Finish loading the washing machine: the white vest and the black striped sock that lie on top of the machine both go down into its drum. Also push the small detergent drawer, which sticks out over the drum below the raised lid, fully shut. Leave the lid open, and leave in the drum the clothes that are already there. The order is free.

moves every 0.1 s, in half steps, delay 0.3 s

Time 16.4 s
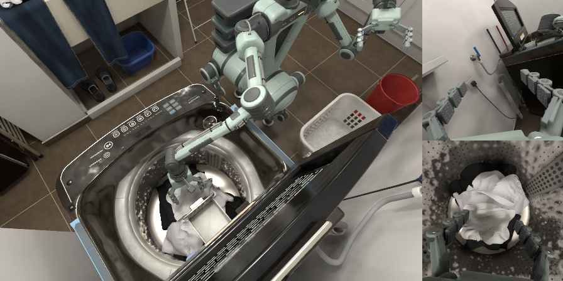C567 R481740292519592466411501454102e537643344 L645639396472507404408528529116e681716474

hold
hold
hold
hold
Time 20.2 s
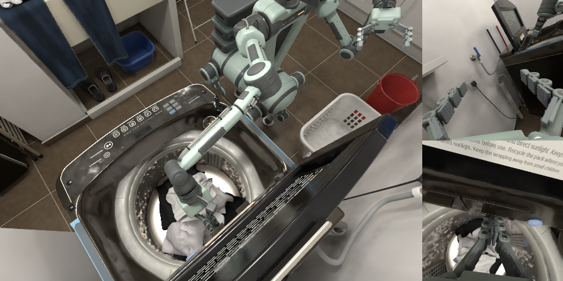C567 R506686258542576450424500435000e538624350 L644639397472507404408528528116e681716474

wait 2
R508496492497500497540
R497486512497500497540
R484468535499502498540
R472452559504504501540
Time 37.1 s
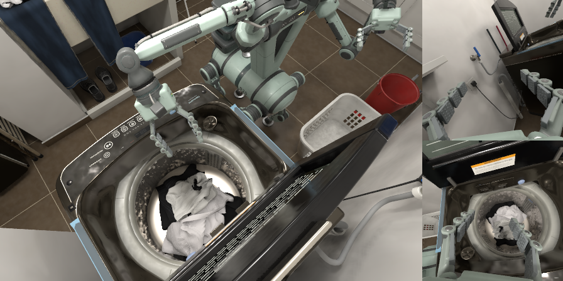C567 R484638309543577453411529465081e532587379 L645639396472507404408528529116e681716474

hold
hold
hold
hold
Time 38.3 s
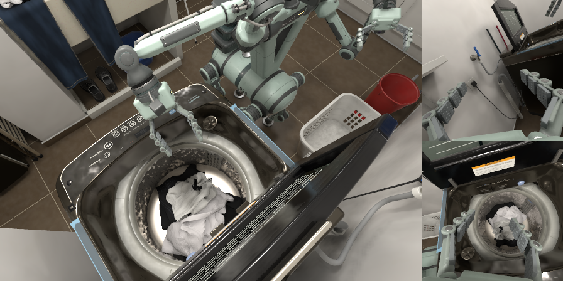C567 R484638309543577453411529465081e532587380 L645639396472507404408528528116e681715474

done
